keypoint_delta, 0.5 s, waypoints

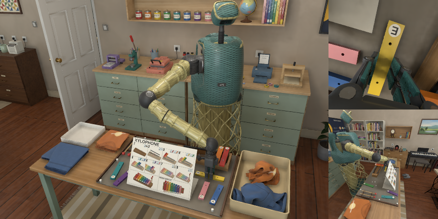R 234 1231 1366, 0 100 0, 39 0 92, 32. Base. Camera 1266, -2 48 88, 100 5 0

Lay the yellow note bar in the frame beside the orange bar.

R500458501513500528488500469 B500500500
